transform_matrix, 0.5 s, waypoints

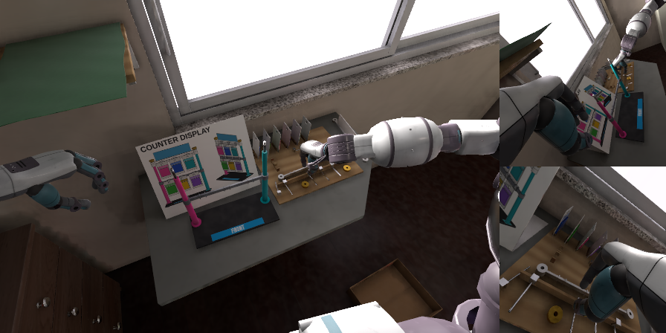R 718 -40 78, 4 0 -100, 99 15 4, 11, tips 21 36 153, 23 80 155, 8 54 93. L 508 583 419, 15 -14 -98, -69 70 -21, 24, tips 21 -35 153, 30 -80 155, 6 -80 155. Base. Camera 132 279 865, 63 -9 -77, -21 -98 -5
right matrix: -0.145 0.989 0.036 0.718 0.989 0.145 -0.003 -0.040 -0.009 0.036 -0.999 0.078; gripper: 0.011; thumb: 0.021 0.036 0.153; index: 0.023 0.080 0.155; middle: 0.008 0.054 0.093
left matrix: -0.709 -0.688 0.151 0.508 -0.705 0.695 -0.140 0.583 -0.009 -0.206 -0.978 0.419; gripper: 0.024; thumb: 0.021 -0.035 0.153; index: 0.030 -0.080 0.155; middle: 0.006 -0.080 0.155
base: 0.000 0.000 0.000

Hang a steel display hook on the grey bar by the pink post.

right matrix: -0.154 0.987 0.035 0.723 0.988 0.154 -0.004 -0.057 -0.009 0.034 -0.999 0.074; gripper: 0.012; index: 0.022 0.080 0.155; middle: 0.009 0.054 0.094
left matrix: -0.709 -0.689 0.150 0.508 -0.705 0.696 -0.140 0.584 -0.008 -0.205 -0.979 0.418; gripper: 0.025; thumb: 0.022 -0.035 0.153; index: 0.030 -0.081 0.155
